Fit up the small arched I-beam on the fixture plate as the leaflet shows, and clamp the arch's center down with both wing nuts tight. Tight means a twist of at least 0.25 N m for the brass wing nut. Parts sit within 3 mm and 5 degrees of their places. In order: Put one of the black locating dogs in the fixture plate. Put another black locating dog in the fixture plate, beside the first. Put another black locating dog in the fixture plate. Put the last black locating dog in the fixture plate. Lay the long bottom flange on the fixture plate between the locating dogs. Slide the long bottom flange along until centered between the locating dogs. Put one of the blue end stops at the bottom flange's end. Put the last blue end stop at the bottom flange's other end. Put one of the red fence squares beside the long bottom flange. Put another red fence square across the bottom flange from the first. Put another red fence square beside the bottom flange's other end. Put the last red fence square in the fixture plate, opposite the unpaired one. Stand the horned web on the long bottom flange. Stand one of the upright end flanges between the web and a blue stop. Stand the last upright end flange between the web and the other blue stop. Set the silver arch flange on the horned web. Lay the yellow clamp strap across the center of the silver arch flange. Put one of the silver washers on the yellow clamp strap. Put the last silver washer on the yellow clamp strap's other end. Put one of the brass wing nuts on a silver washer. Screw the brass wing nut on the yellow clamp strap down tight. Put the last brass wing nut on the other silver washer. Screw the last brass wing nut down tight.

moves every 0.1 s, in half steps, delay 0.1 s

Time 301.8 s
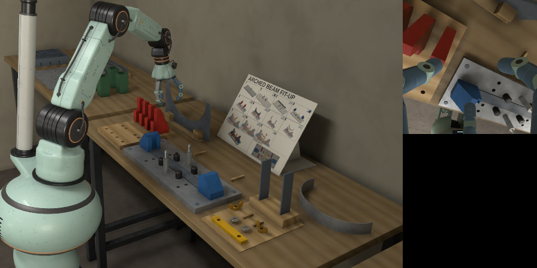C523 R468654720512599498555491417077t500454647i540523647m460523646e426562646

hold
hold
hold
hold
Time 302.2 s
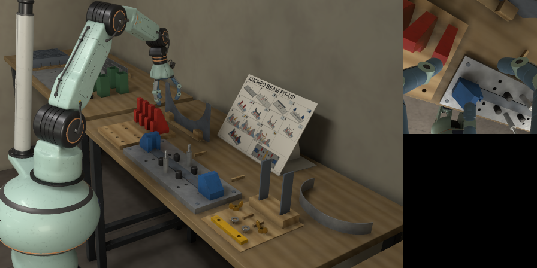C523 R467653719513599498555491417077t500454647i540523647m460523646e425562646

hold
R498502500500490500500t500511500i491495500m509495500
R496504503502476500500i490494500m510494500
R493504505502456502500t500504499i495497499m505497499
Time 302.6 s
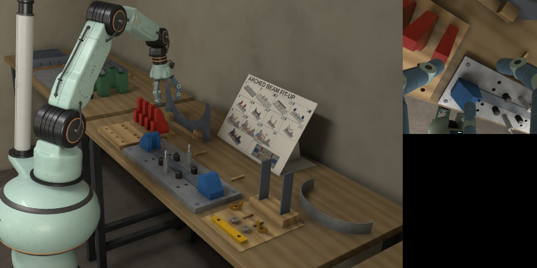C523 R467654719513599499560491420067t500460647i537521647m463521646e425562646

R493504507502442502500t500514496i481489494m519489495
R493506507503430504500t500504499i496498499m504498499
R495508507503422504500t500514496i484491495m515491495
R495508505501418504500t500495502i506504503m494504503
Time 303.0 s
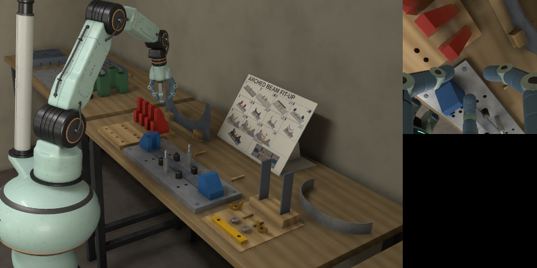C523 R465655721509599506590494456041t500470645i524514644m476514644e425561644

R491508508501420504500
R487514517501420504500
R482520524499420504500m496502501
R480524524499428504500
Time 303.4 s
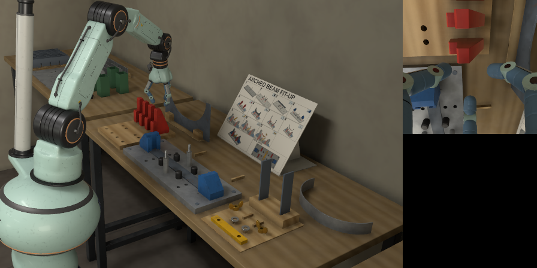C523 R462657724501600510599497516051t500466646i529517646m471517647e426562645

R483522519499440504500
R490518510498454502500
R496510503500468502500
R498504502500484502500
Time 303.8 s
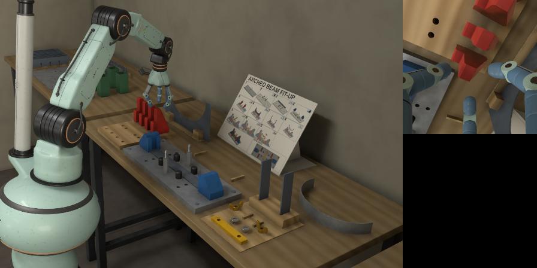C523 R459662727495600508584500554053t500465646i529517647m470517647e428566650

hold
R500500500
hold
R500502500t500505500i496497500m505497500
R500512500
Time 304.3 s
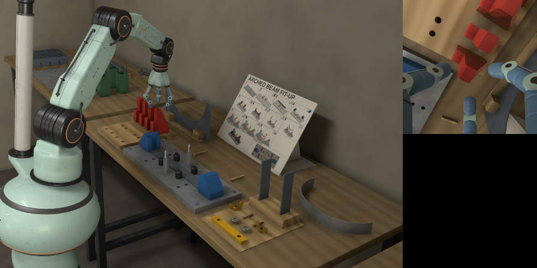C523 R459662727494599508582501557052t500466646i529517647m470517647e428567650

R500526500t500505500i496497500
R500536500500500498500t500505500i496498500m505497500
R502542498502498498500t500505500i496498500m505497500
R500540498t500505500i496498500m505497500
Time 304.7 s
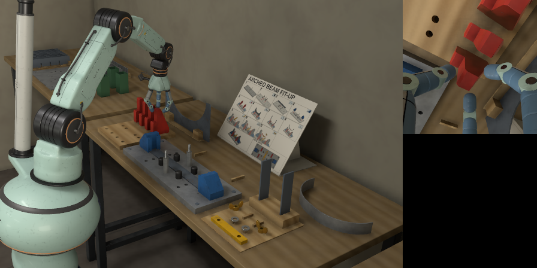C523 R459668727494600508582500558039t500473646i524514647m476514647e429568652

R500530500t500505500i496497500m505497500
R500516500t500505500i496497500m505497500
Rt500505500i496498500m505497500
Rt500505500i495498500m501500500
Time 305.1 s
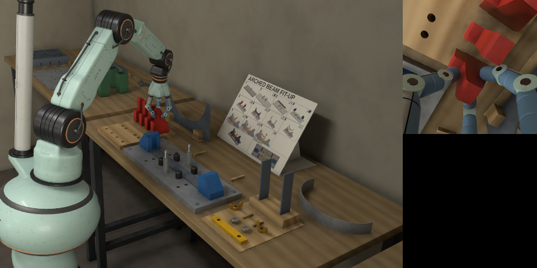C523 R459673727494600508581500558027t500479646i520511647m481511647e430570653

R500502500t500501500i498500499m502499499
R500502500t500507497i489494495m511494494
Rt500512493i483490490m519489489
R500498500t500513494i482490491m519489490
R500486500i483491491m518491491
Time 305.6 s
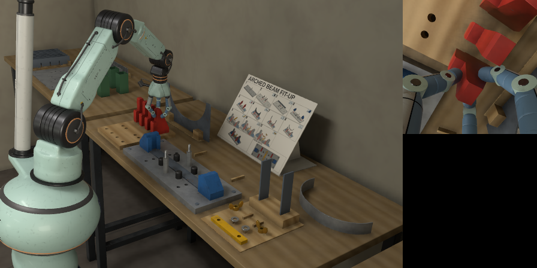C523 R459674727494600508581500558023t500481646i518510646m483509646e430570653

R500472500t500512494i482491490m519491490
R502460498t500514493i479489488m521490488
R504452491502500498500t500516492i477488487m523489487
R513452471i476488486m524489486
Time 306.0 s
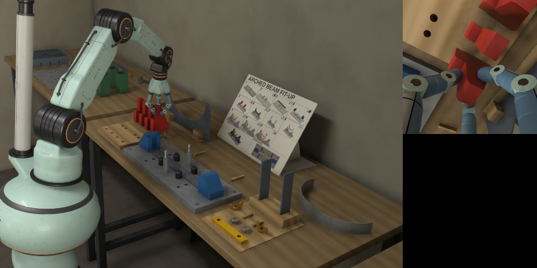C523 R459669727494600508581500558022t500482646i518509646m483508646e429569652

R525458449502500498500t500516492
R540460428
R547460412
R552462405500500498500
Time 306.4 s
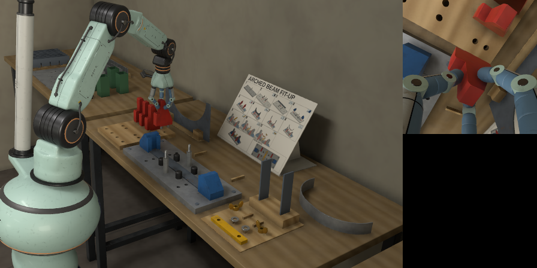C523 R465660717496599510581497558021t500483645i518509646m484508646e428561642

R556464403502500498500
R562462403
R563460407m525490486
R565462409500500498500
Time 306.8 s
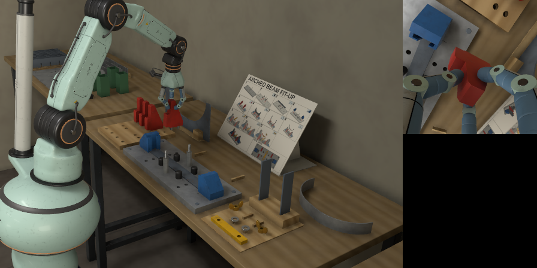C523 R477652696497599511581496558021t500483645i518509646m484508646e428554628

R564464407
R561472401499500496500
R557484398
R550496395500500498500
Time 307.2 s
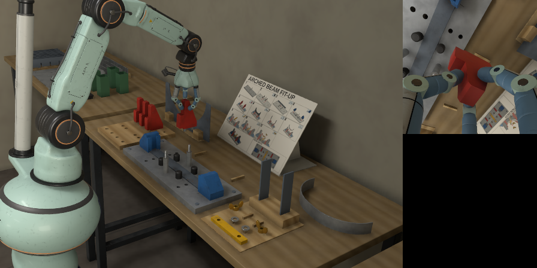C523 R490645675498599512581495558021t500483645i518509646m484509646e427551619

R546504392
R542514393500502498500
R537526392
R532542397498500498500
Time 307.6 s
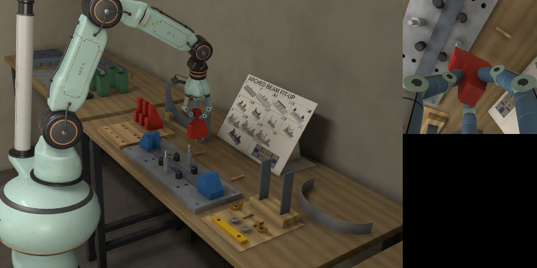C523 R500646652499599513582493557021t500484645i518509646m484509646e428549612

R530554407i475489485m525490485
R522562429
R514564453
R506554475500500498500
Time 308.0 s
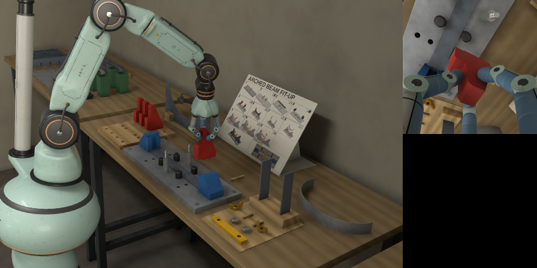C523 R506657632499599513581493558020t500484645i518510646m484509646e434551608

R502538487
R499516496t500514492m526491485
R500504500
hold
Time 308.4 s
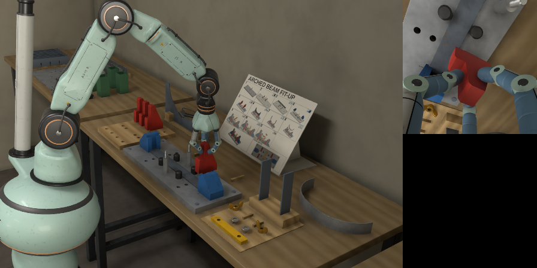C523 R507666628500599513581493558020t500484645i518510646m484509646e439553608

hold
R496504499496502499500
R493512497493504497500
R493518497495504497500
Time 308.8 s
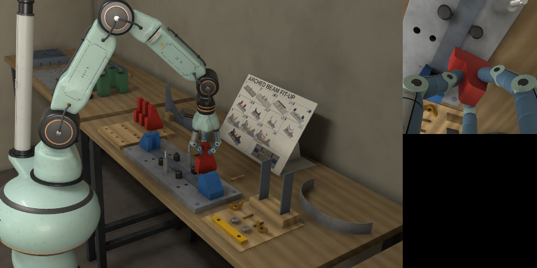C523 R507667628500599512582493557020t500484645i518510646m484509646e439553609

R498522498
R500524498
R500522498
R498510500
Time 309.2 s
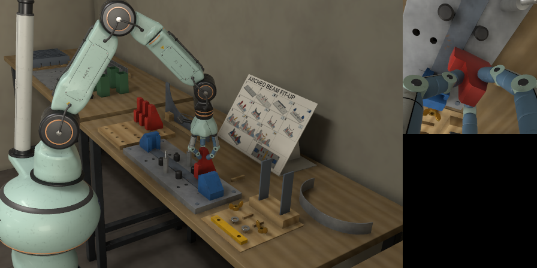C523 R507672628502600510583493556020t500484645i518510646m484509646e440554609

R498500500500500498500t500513493i474489484
hold
R500500500
R500502500t500510495i480492489m520492489
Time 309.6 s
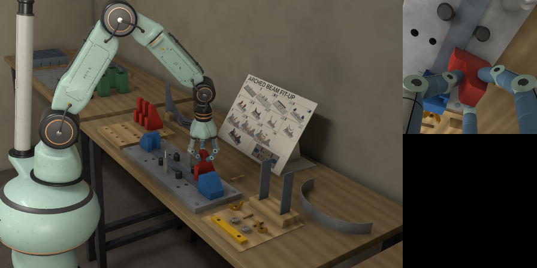C523 R507673628502600510583493556020t500484645i518510646m484509646e441555610

R500500500t500503498i493497497m507498497
R500494500t500499500i501500500m499501500
R500484500t500497500i502501500m498501500
R500472500t500495500i504502500m496502500
R498454502t500484501i512508500m487508500
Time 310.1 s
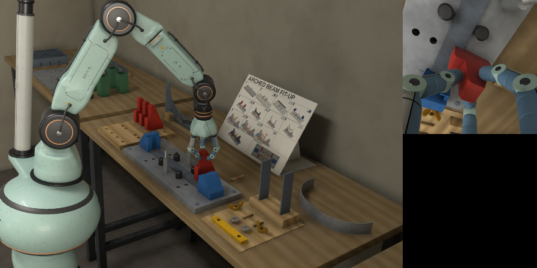C523 R507671628502600510583493556026t500481645i520510646m482510647e440554609

R497440507
R488442524498500502500t500490501i507505500m492505500
R478454549i502502500
R465466575500500502500t500499501
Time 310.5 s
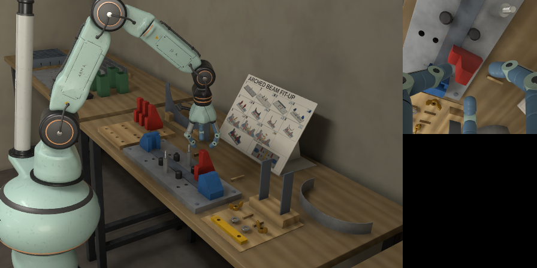C523 R505661630502600509583493556052t500467646i530517646m470517647e433551609

R454474596i499500500
R450482605500500502500t500499500
R446488607501498504500
R445490610501498506500
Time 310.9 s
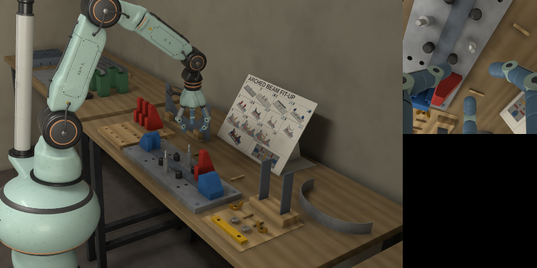C523 R495654652501600508583495556053t500466647i530517646m470517647e427549612

R445492610501498506500
R444496608501498506500
R445498610501498506500
R445498610
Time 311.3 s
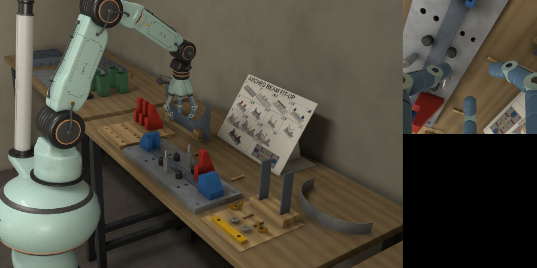C523 R483652676498600507582498557053t500465646i530517646m470517647e426550619

R445498610503500504500
R443500612
R445500612
R445504612
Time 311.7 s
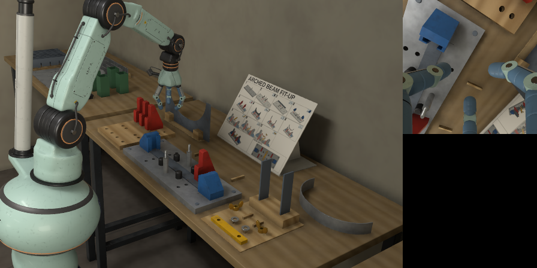C523 R471652700496600507582499557053t500465646i530517646m470517647e427554630

R445508610501498504500
R446512607
R448520605
R456528591
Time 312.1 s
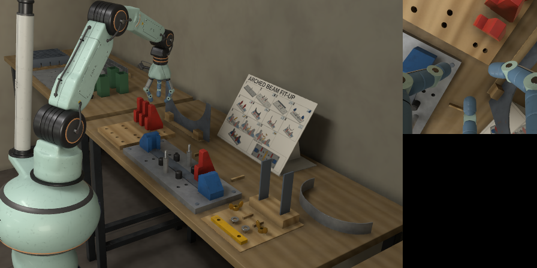C523 R459654724494600506582501558053t500465646i530517646m470517647e426562644

R463534574
R478536545
R490532522
R497518509
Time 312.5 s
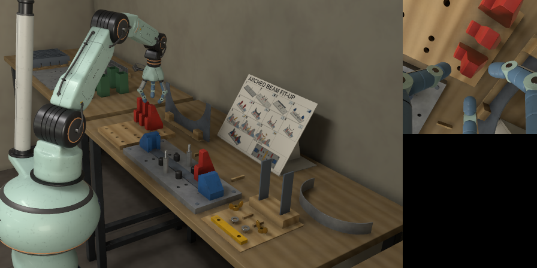C523 R452661737494600507582501558053t500465646i530517646m470517647e426571656

hold
hold
hold
R500512500t500504500i496498500m504497500
R500526500
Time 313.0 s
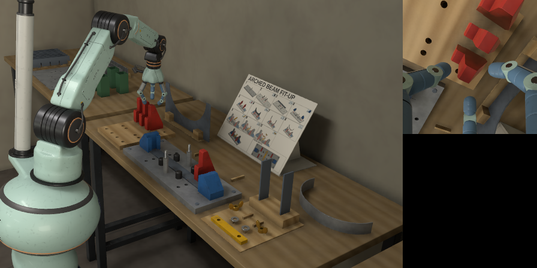C523 R452662738494600507582500558053t500465646i530517646m470517647e426572657

R500538500t500504500i496498500m505497500
R502542500502500502500t500504500i496497500m505498500
R502538498t500504500i496497500m505498500
R500530498t500504500i496497500m505497500
